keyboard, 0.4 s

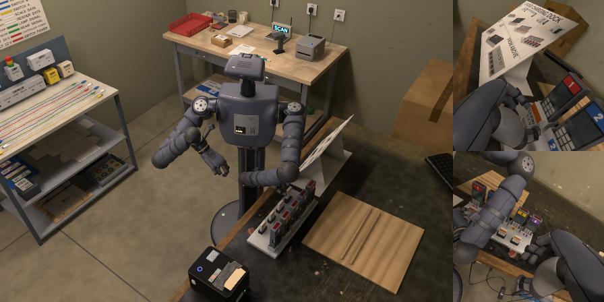R -71 1215 1246, 13 99 9, 77 -5 -64, 26, tips 15 26 124, 24 67 125, 6 67 125, -10 40 66, -21 39 59. L 252 1422 1305, 73 37 -57, -61 0 -79, 19, tips 14 -23 124, 15 -68 125, 6 -45 63, -10 -43 56, -22 -41 51. Base. Camera 2362, -3 66 75, 100 4 0

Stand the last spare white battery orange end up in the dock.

R> x1 L> f15 q1 x15
